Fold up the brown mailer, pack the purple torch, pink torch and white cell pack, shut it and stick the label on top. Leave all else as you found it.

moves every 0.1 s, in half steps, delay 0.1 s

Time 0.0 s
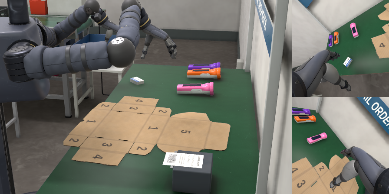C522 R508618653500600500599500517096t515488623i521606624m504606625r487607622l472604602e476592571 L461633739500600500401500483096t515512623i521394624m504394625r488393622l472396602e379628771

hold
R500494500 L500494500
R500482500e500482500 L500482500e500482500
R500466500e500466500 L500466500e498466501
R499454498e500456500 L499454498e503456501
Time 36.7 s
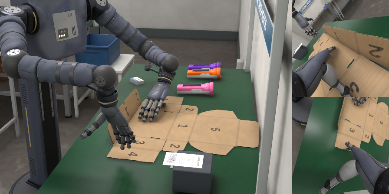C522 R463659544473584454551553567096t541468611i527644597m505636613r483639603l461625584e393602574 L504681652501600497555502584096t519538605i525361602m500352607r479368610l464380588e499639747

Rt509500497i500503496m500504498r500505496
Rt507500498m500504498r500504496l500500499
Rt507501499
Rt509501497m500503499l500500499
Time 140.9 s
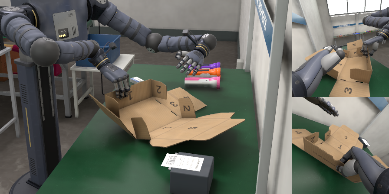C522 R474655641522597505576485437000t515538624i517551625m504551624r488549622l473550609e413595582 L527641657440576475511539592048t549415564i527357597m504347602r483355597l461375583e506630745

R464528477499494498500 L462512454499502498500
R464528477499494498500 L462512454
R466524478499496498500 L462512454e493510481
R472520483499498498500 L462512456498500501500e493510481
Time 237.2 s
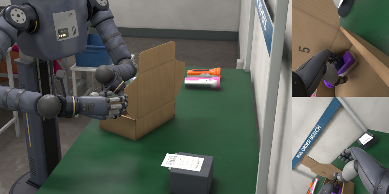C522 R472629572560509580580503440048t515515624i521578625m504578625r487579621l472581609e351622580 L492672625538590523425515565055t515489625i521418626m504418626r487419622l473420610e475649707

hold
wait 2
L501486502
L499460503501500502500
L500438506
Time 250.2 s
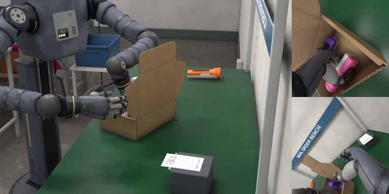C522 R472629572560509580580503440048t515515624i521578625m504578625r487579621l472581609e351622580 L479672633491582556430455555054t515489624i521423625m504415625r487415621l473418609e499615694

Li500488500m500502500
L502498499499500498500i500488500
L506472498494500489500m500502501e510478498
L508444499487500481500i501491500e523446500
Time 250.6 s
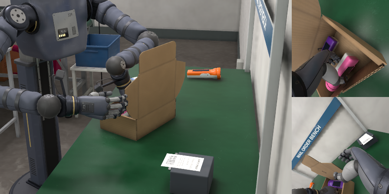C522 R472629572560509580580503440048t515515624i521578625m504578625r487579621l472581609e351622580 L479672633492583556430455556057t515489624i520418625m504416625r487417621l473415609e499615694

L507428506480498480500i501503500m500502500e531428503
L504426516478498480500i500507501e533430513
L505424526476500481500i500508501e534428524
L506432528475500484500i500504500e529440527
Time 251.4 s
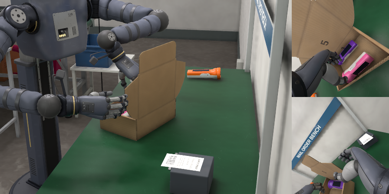C522 R472629572560509580580503440048t515515624i521578625m504578625r487579621l472581609e351622580 L483649637511594533422488562055t515489624i521418625m504418625r487417621l473415609e509593699

hold
hold
R500492500e498492501 L500492500e499494498
R500480500e498480501 L500480500e499480498
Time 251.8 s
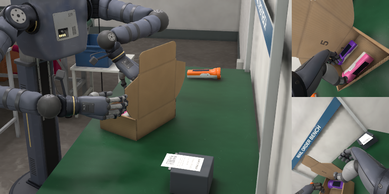C522 R472629572560509580580503440048t515515624i521578625m504578625r487579621l472581609e351622580 L483649637511594532422488562055t515489624i521418625m504418625r487417621l473415609e509593700

R500466500e500466500 L500468500e500466500
R499456503e500458500 L498456501e500458500
R498448501e497452499 L501448502e500454500
R500448500e497452499 L501448502e500454500
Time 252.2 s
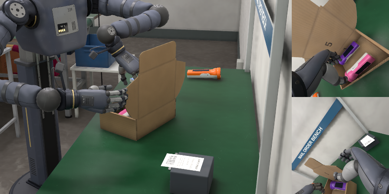C522 R472622572560509580580503440048t515515624i521578625m504578625r487579621l472581609e351615580 L483642637511594532422488562055t515489624i521418625m504418625r487417621l473415609e509587699

R502454499e499456498 L500454500e500456500
R500460500e500460500 L500458500e499460498
R500460500e498460501 L500460500e499460498
R501458502e500460500 L500460500e500460500
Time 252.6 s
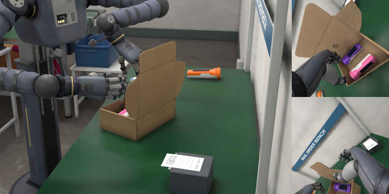C522 R472610572560509580580503440048t515515624i521578625m504578625r487579621l472581609e351603580 L483630637511594533422488562055t515489624i521418625m504418625r487417621l473415609e509575699

R501462502e500462500 L500464500e500462500
R500464500e500464500 L500464500e500462500
R500464500e500464500 L500464500e500464500
R500464500e501464502 L500464500e500464500
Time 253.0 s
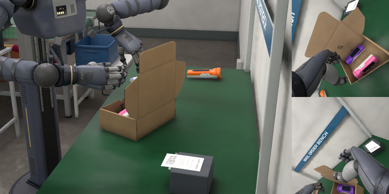C522 R472603572560509580580503440048t515515624i521578625m504578625r487579621l472581609e351596580 L483623637511594533422488562055t515489624i521418625m504418625r487417621l473415609e509568699

R500460500e500460500 L501460502e500460500
R500460500e500460500 L501460502e500460500
R500464500e501462502 L500464500e500464500
R500476500e501468504 L500474500e497468499
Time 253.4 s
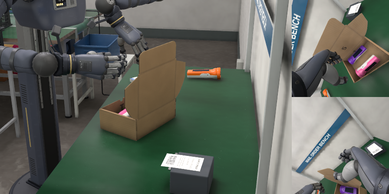C522 R472594572560509580580503440048t515515624i521578625m504578625r487579621l472581609e351588580 L483614637511594533422488562055t515489624i521418625m504418625r487417621l473415609e509560700

R500488500
hold
hold
L500496500
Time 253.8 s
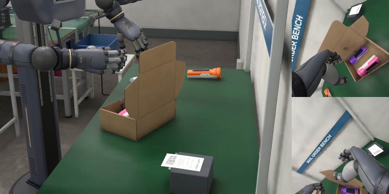C522 R472591572560509580580503440048t515515624i521578625m504578625r487579621l472581609e351584580 L482611637511594533422488562055t515489624i521418625m504418625r487417621l473415609e509556700

hold
hold
L500506523500512500500
L499518556498528501500
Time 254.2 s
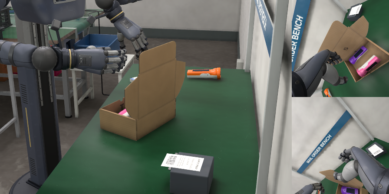C522 R472591572560509580580503440048t515515624i521578625m504578625r487579621l472581609e351584580 L482611637511594532422488562055t515489624i521418625m504418625r487417621l473415609e509556700

L503526571497536503500
L507526570497536503500
L513524553499536503500
L520524535499538503500e520494578
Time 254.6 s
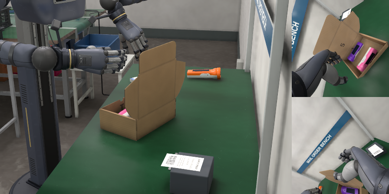C522 R472591572560509580580503440048t515515624i521578625m504578625r487579621l472581609e351584580 L483616650517595527440488579055t515489624i521418625m504418625r487417621l473415609e516557715

L531526525497538503500e515492582
L540526521496538501500e512494585
L546526532496536501500e510490595
L551524545497536503500
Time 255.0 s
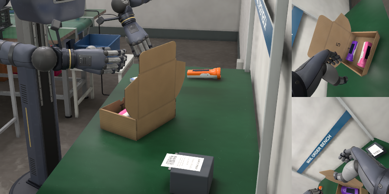C522 R472591572560509580580503440048t515515624i521578625m504578625r487579621l472581609e351583580 L490622656523595520465489593055t515489624i521418625m504418625r487417621l473415609e519556733

L551524558497536503500
L549524569497536503500
L541524581499534503500
L533522590498534501500
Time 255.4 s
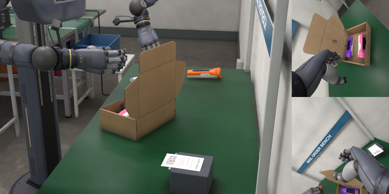C522 R472591572560509580580503440048t515515624i521578625m504578625r487579621l472581609e351583580 L501627668525596511492490599055t515489624i521418625m504418625r487417621l473415609e518553758

L525522597496532501500
L519520602497530503500
L508520602499530503500
L498520599498530501500
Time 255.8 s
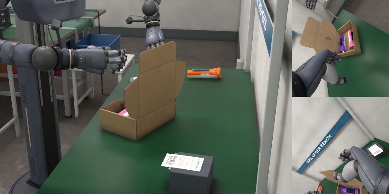C522 R472591572560509580580503440048t515515624i521578625m504578625r487579621l472581609e351583580 L507632689526597503517492598055t515489624i521418625m504418625r487417621l473415609e508550783

L487522597498530501500
L475522599499532503500
L464522599501534502500
L456522593498534501500
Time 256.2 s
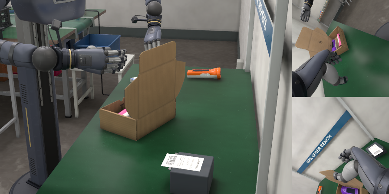C522 R472591572560509580580503440048t515515624i521578625m504578625r487579621l472581609e351583580 L504637711524597496538495592055t515489624i521418625m504418625r487417621l473415609e493548802

L448524585498536501500
Re500500500 L442526579499536503500e452482531
R500500500 L438526574499538503500e463480522
L442526573499538503500e468484516
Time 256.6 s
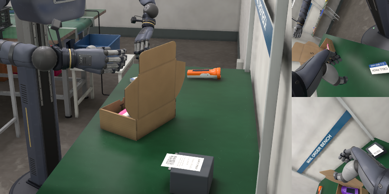C522 R472591572560509580580503440048t515515624i521578625m504578625r487579621l472581609e351583580 L493642730521597488561497579055t515489624i521418625m504418625r487417621l473415609e478546812

L456526572498538501500e479484508
L471526572497538503500
L486542559499532503500e516500492
L497566537500520500500e555510469
